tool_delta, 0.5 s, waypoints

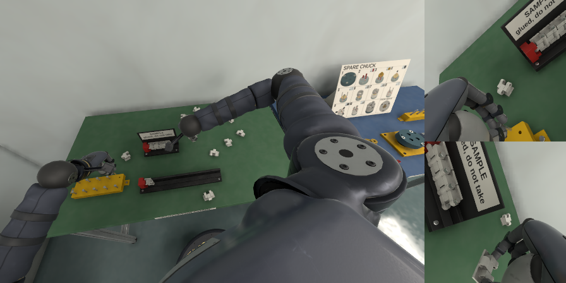R -93 564 450, 28 94 21, -64 2 77, 17, tips 15 24 124, 15 66 125, 7 45 62, -10 43 56, -22 42 51. L -398 560 272, -5 100 1, 17 2 -99, 0, tips 15 -38 124, 24 -54 125, 6 -52 126, -10 -41 60, -22 -40 55. Base. Head -39 54. Camera 650, 0 81 59, 100 0 0

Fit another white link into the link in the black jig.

R511471542525483551485t501510498i502491497m500499501r499500501l501500500 L500500500500500500501t500495498i499504499m500501500r500500500l501500500 E501500
